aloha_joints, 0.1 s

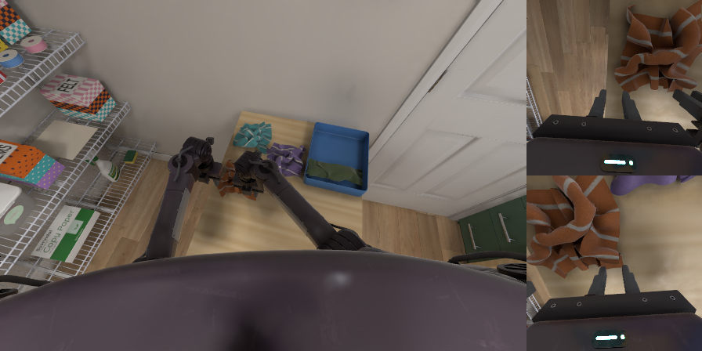R joints 17 -8 -32 64 -19 -82 67, 462 31 804, 0 0 -100, -28 -96 0, 28. L joints 11 0 -3 78 -19 -88 6, 504 180 832, 0 0 -100, -28 -96 0, 29. Torso joints 861. Base. Camera 121 -2 1554, 49 -2 -87, -4 -100 0
[0.191, 0.000, -0.059, 1.359, -0.331, -1.544, 0.107, 0.26, 0.303, -0.132, -0.555, 1.108, -0.328, -1.423, 1.172, 0.26, 0.861, 0.000, 0.000, 0.000]

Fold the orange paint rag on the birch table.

[0.191, -0.001, -0.058, 1.362, -0.332, -1.547, 0.107, 0.26, 0.347, -0.123, -0.580, 1.021, -0.416, -1.355, 1.272, 0.25, 0.860, 0.000, 0.000, 0.000]
